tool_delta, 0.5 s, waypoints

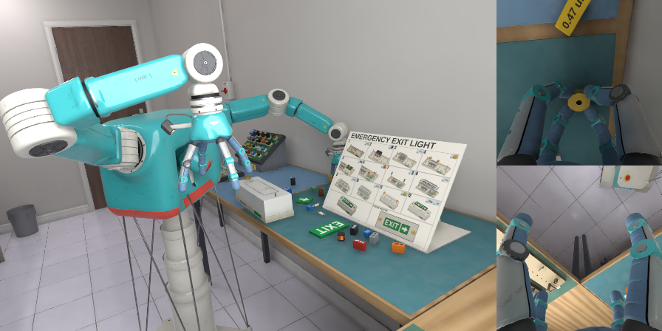R -81 175 626, 1 100 1, 85 -1 53, 126, tips 0 -73 123, 72 0 123, 0 72 123, -72 0 123. L 368 458 1386, 7 100 4, 35 -6 93, 20, tips 0 16 122, 17 0 122, 0 -17 123, -16 0 123. Base. Camera 486, -3 25 97, 99 11 0

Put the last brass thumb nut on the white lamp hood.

R500500500 L579351426500499512485t500488493i482500491m500520489r519500490 B500500500
